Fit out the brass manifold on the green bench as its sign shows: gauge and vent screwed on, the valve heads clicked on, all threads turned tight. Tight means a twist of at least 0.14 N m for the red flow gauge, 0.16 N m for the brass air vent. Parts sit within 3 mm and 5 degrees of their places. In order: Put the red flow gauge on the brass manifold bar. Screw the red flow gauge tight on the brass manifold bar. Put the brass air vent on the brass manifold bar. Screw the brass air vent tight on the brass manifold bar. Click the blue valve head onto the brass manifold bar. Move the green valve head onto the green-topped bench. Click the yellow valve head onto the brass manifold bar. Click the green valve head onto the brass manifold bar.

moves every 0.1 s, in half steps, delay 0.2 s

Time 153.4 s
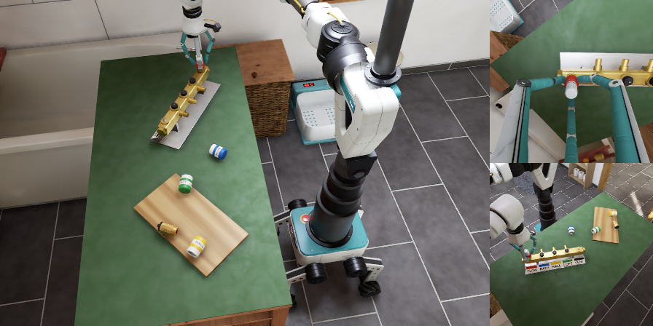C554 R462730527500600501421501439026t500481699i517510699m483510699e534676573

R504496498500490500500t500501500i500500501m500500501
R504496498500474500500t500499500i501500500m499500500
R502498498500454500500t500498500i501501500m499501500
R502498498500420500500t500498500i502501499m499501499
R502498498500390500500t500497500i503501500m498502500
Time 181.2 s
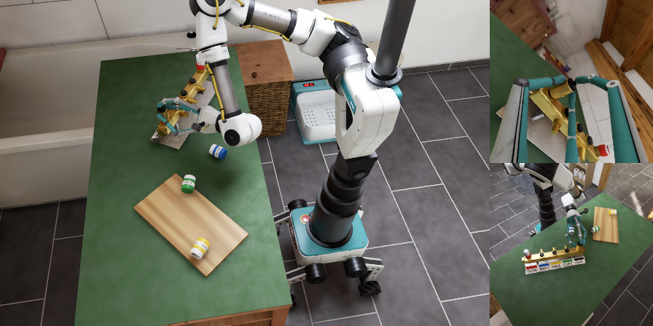C554 R436724465409511539529450582027t500480698i513508699m481513698e481641482

hold
R502498498i479488491m525483489
hold
Rt500512496i485492494m518488493
Rt500503499i496497498m505496498
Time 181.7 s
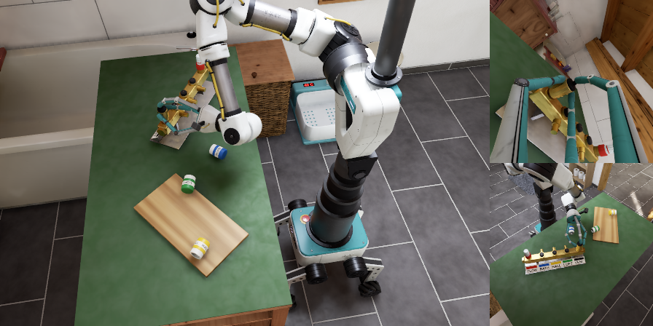C554 R436723465409512539529450582028t500478698i513508699m479513699e482640483

Rt500499500i501500500m499500500
Rt500499500i501500500m499500500
Rt500498500i501501500m499500500
Rt500498500i502501500m498501500
Rt500493500i507504500m495503500
Rt500491501i514507500m492504500
Rt500494501i512506500m494503500
Rm498500501
Rm502499500
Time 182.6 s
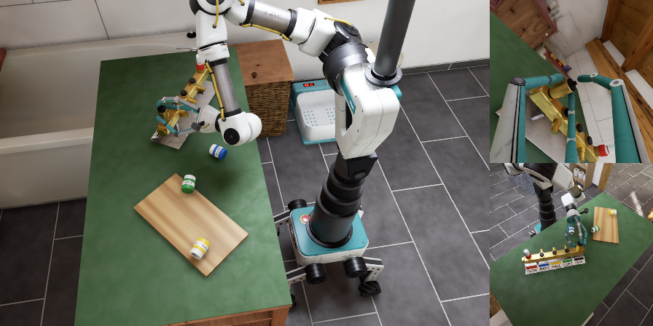C554 R436723465409512539529450582040t500472698i518511699m474515699e482640483

Rm502499500
R504494500502500498500t500499500
R502488500503500494500
R502476500509498485500
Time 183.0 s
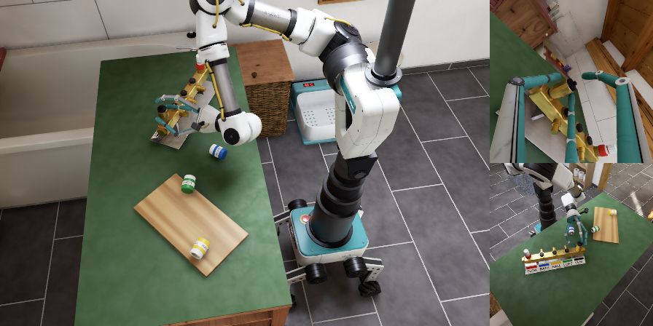C554 R436723465409512539529450582052t500468699i528516699m472516699e482640483

R500460500517494466500
R500448500527488445500
R498442502537480426500
R498446502541470411500
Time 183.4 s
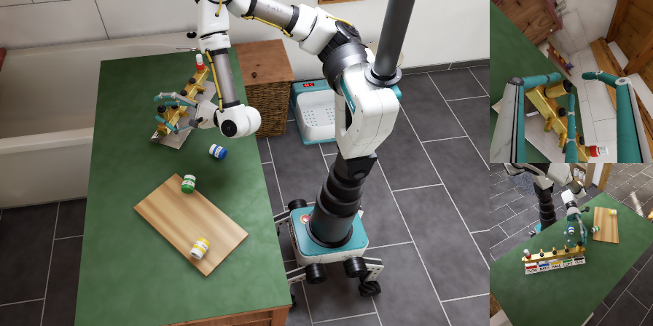C554 R436720465410521539521442579052t500468699i528516699m472516699e484635486

R496456500541462407500
R494464499535454408500
R492474497531446410500
R490482499525438413500t500501500e528536620
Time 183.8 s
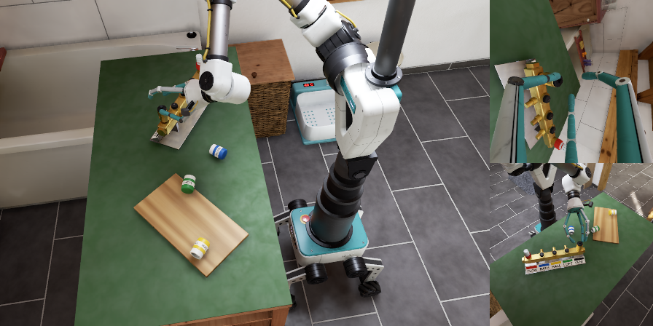C554 R436714466423554534476426563053t500467699i528516699m472516699e499617504

R488492499522432415500e494584617
R486502503515424414500e467626608
R485514508511418414500e458626579
R487526509502414417500
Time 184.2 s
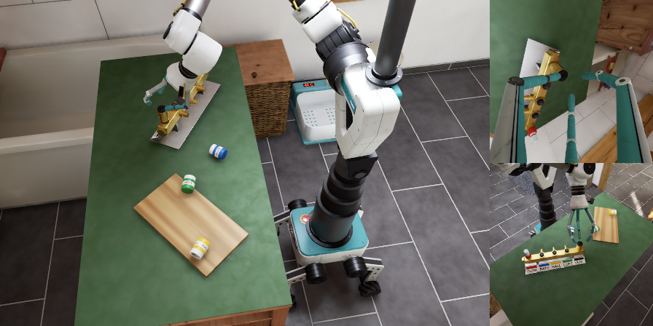C554 R436714465448582522425443535052t500468699i528516699m472516699e505620524

R488534505495416426500
R492540503490430443500
R494540501490444457500
R498532500491462473500
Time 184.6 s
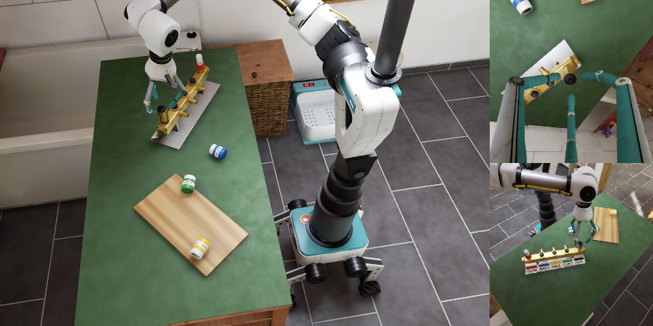C554 R436720465484599507401485493052t500468699i528516699m472516699e498638533

R500522498494476484500
hold
hold
hold
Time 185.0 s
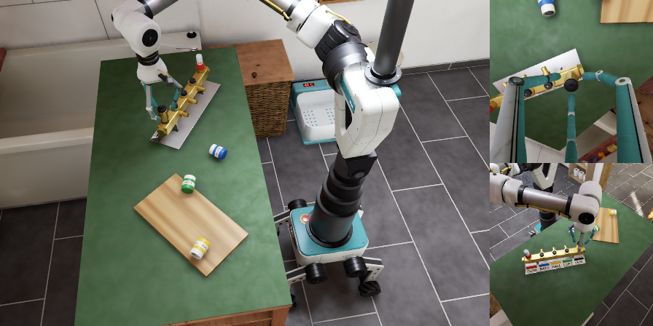C554 R436725465500600500404500472052t500468699i528516699m472516699e494646533

R502498500500500500500
hold
hold
Rt500504500i496498500m504498500
R504496500
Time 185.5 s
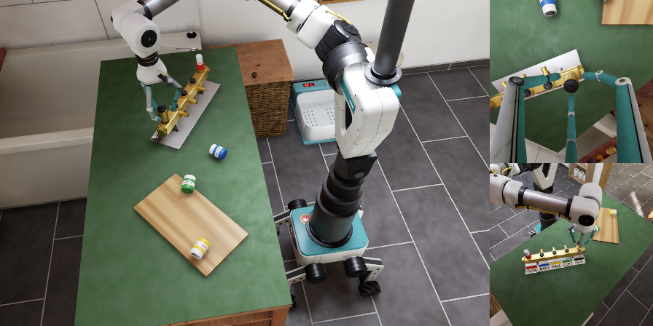C554 R436726465500600500404500471052t500468699i528516699m472516699e494647533

Rt500504500
R504496500502502502500t500504500i496498500m503498500
R504496498502512502500t500504500m503498500
R504498498500524500500t500504500i497498500m503498500
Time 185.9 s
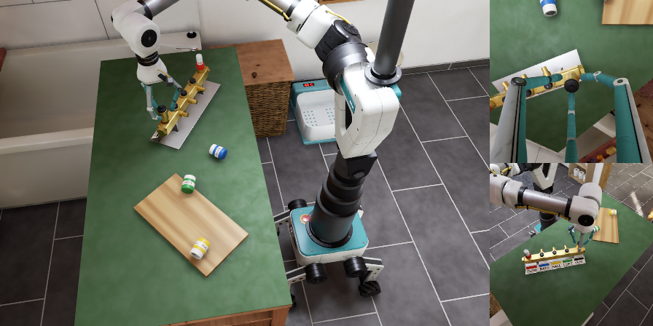C554 R436726466500600500404500471044t500472699i524514699m475514699e494647533

R502498498500546500500t500504500i497498500m503498500e502496500
R502498498500568500500t500504500i497498500m503498500
R502498498500596502500t500504500i497498500m503498500
R504498498500618502500t500500501i500501500m503498500e504486496
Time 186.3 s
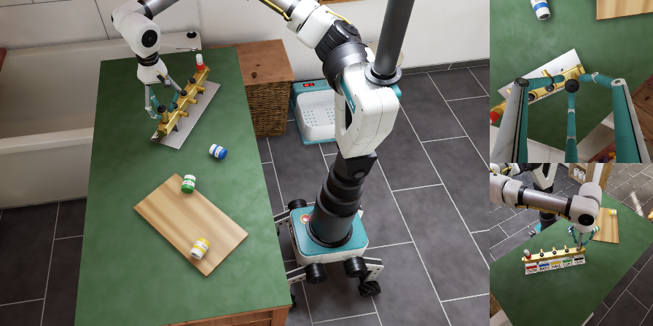C554 R436726466500600500401500488034t500478699i520511699m479512699e494646533

R502498498500634502500t500499500m503498500
R502496498500640500500m503498501e505480493
R502498498500642500500t500502499i499500500m500500501
R502496498500642502500t500507498i494496498m505497498e500502502
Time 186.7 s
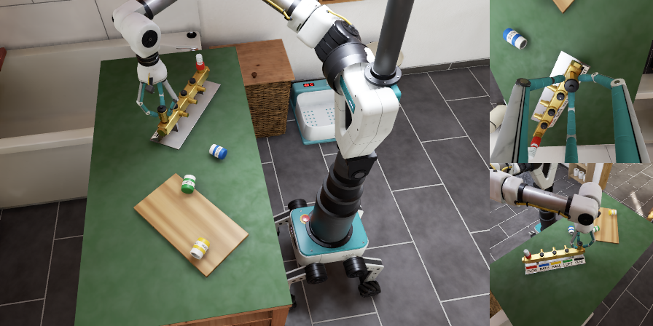C554 R436726466500600500410500543031t500478700i520511699m482510699e495644532

R504498498500642502500t500511498i489493497m510493496
R502498500500642502500t500512497i487492496m514491494
R502498498500642502500t500508498i492496498m508494497e500502502
R502498498500642502500
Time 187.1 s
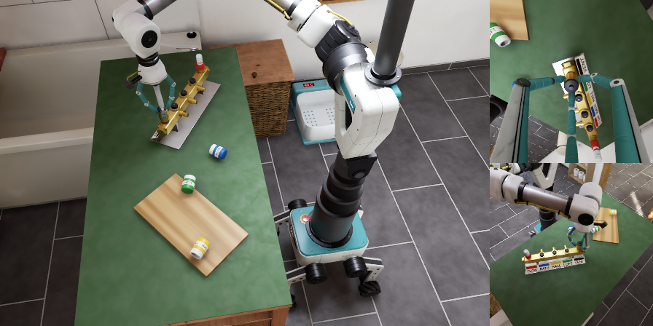C554 R436726465500600500478500598028t500479699i518510699m484510699e495642531

R502498500500642502500t500509497i491496497m509493496
R502498500500642500500e498504500
R502498500500642500500t500510497i490494497m511492496
R502498500500644500500m512492496
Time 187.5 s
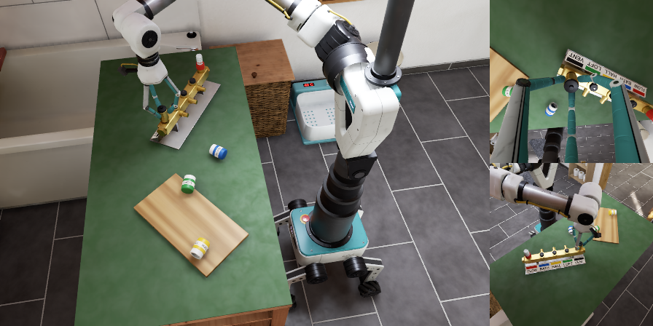C554 R436726465500600500556500583028t500480699i517511699m483510699e495642531

R502498500500644502500i490494497e498508504
R502498500500642502500t500511497i489493496m513491495
R502498500500642502500
R502498500500642500500e498502498
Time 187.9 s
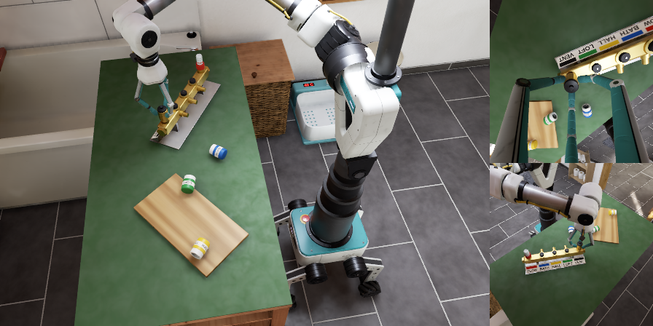C554 R436726465500600500599500516027t500480699i517511699m483511699e495641531

R502498500500642500500e496512502
R502498500500642500500
R504498500500642500500
R504498500500644500500m512491495e498506502
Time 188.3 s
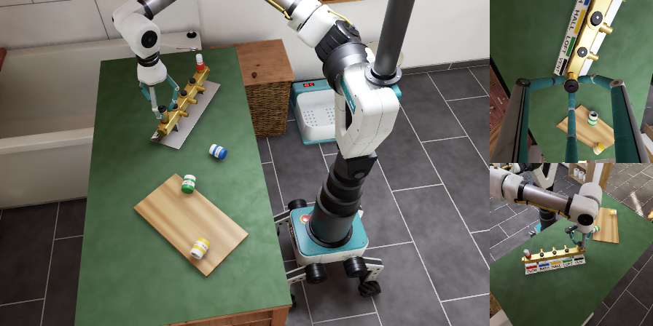C554 R436726465500600500580500440027t500480699i517511698m483511699e495642531

R504498500500644502500
R504498500500642502500
R504498500500642500500
R504498500500634500500i488493496m513490495
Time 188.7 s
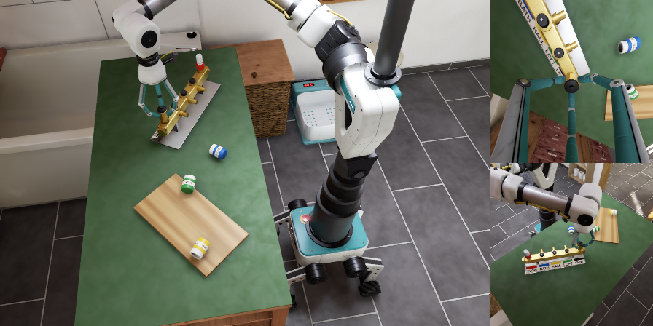C554 R436726465500600500510500401027t500481699i517511699m483511699e495642531

R502496500500598500500
hold
hold
R502498498500506500500
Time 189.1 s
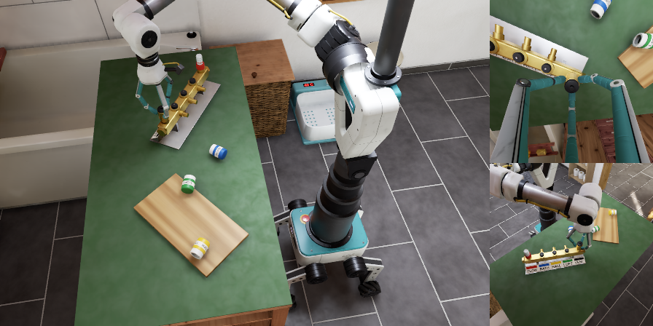C554 R436726465500600500445500416027t500481699i517512699m483511699e496640531

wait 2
Rt500506499i493495498m509492497
R504496500500498500500t500503499i496498499m504496499
R504496500500494500500t500501500i499500500m501500500
R504498500500482500500t500499500i501500500m499501500
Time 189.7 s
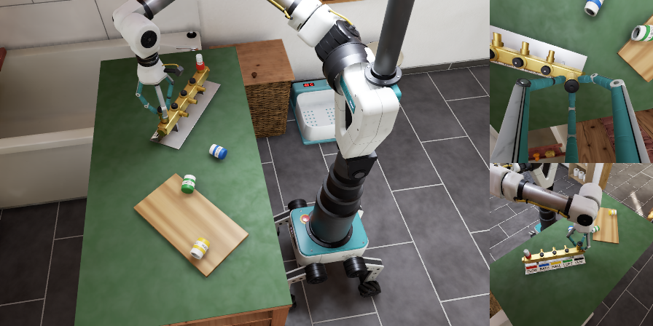C554 R436726465500600500441500419028t500481699i517511699m484511699e496640530

R504498498500466500500t500498500i501500500
R502498498500438500500t500498500i502500500m498500500
R502498498500404500500t500498500
R502496498500378500500
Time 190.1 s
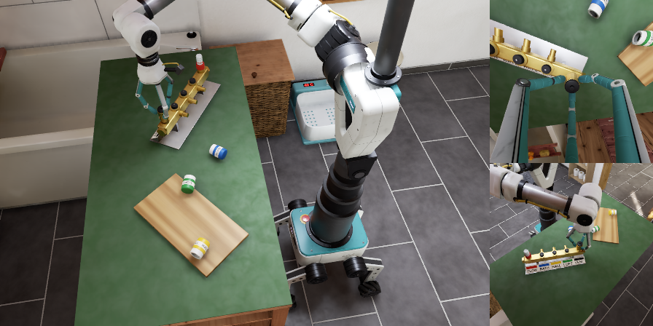C554 R436726466500600500446500416031t500479699i518513699m482512699e496640531

R504496498502366500500t500499500m499501500e495520507
R502498498500360500500t500499500
R504498498500358500500t500499500i501500500m499500500
R502498498500358500500t500499500m499500500e497518506
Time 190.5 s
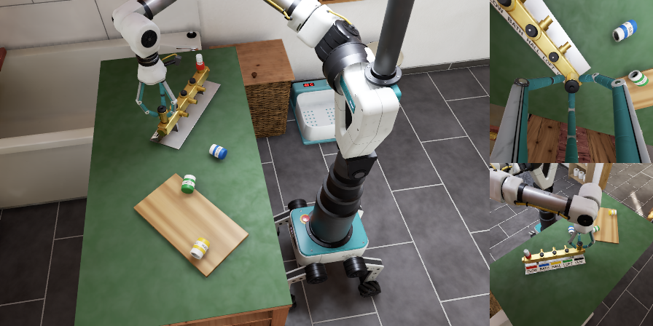C554 R436726466500600500507500400034t500477699i520513699m480512699e495643532

R502496498500358500500t500499500
R502498498500358500500m499500500
R504498498500358500500
R502498500500358500500i501500500
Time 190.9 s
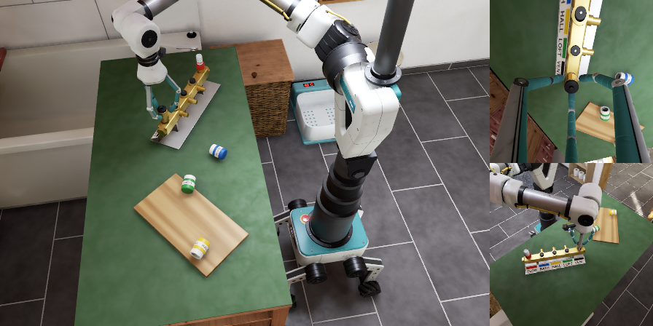C554 R436726466500600500570500429036t500476699i521513699m479513699e494646532

R502496498500358500500e496516504
R504498498502358500500
R504496498500358500500
R504498498500356500500
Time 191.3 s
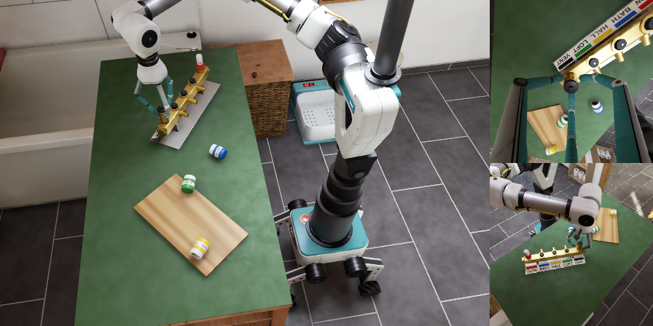C554 R436726466500600500599500512037t500475699i521513699m479513699e493649533

R502498500500356500500e499516506
R502498498500358500500
R504498498500358500500
R502498498500358500500
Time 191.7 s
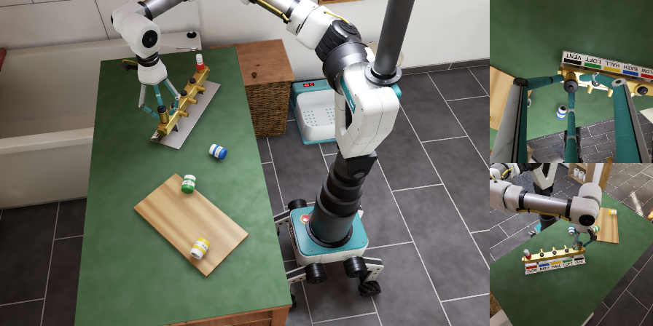C554 R436726466500600500567500574037t500475699i522513699m479513699e493652534

R502496500500358500500e498514504
R502496498500358500500
R504496498502358500500
R504498498502358498500
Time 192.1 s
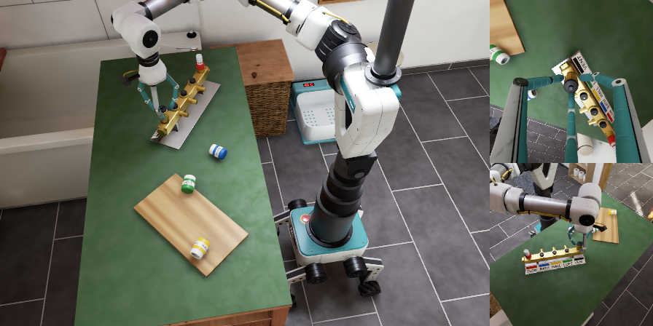C554 R436726466500600500482500598037t500475699i522513699m479513699e492654534

R502498498502358498500e496514500
R502498498500358498500
R502498498500356500500
R504498500500356500500e500510504
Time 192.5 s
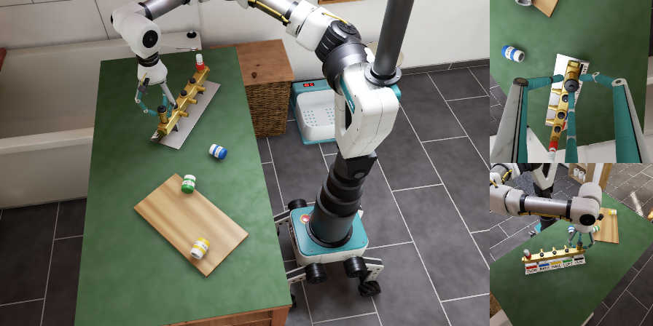C554 R436726466500600501416500555037t500475699i522513699m479513699e492656534

R502498500500358500500
R502496498500382500500
R502496498500426500500
hold
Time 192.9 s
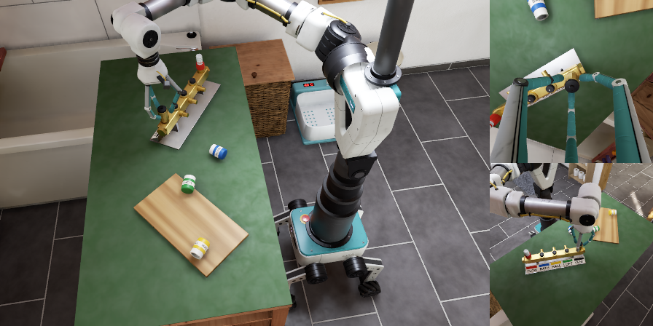C554 R436726466500600500403500476037t500475699i522513699m479513699e492658535

hold
hold
R504498498500498500500
hold
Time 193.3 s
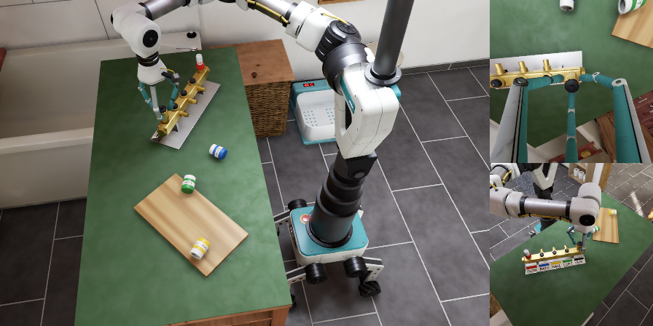C554 R436726466500600500415500447037t500475699i522513699m479513699e491658535

hold
R502498498500502500500t500502500i499499500m502498500
R502498498500506500500t500504500i497498500m504497500
R502498498500510500500t500504500
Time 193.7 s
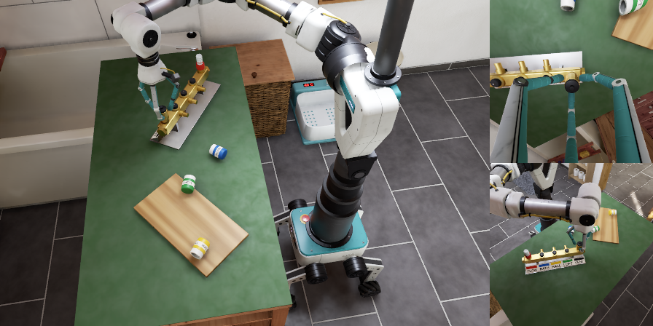C554 R436726466500600500416500446037t500475699i522513699m479513699e491658535

R502496498500516500500t500504500i497498500m504498500
R504496498500526500500t500504500i496498500m501500500
R504496498502538500500t500502500i497499500m503498499
R502498498502560500500t500506498i492496497m508494497e502492500
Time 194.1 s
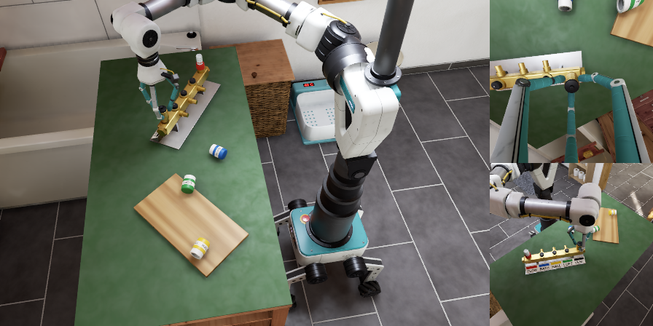C554 R436726466500600500413500450030t500479699i520511699m482510700e491658535

R502498498500580500500t500508497i488494496m513491495
R502498498500606502500t500507498i490495497m510493497
R502496498500624502500i491496497m509494497
R502496498500636502500
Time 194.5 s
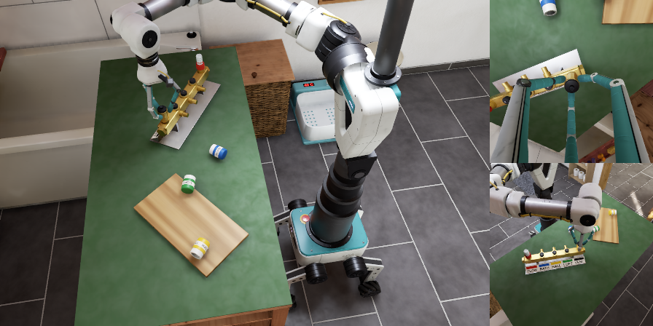C554 R436726466500600501404501472028t500480699i519511699m483510699e491657534

R502496498500642502500t500507498i490496497e504490502
R502498498500644502500
R502498498500646502500t500509497i490495497m511495496
R502496500500646502500i489495496m512494496e504486500
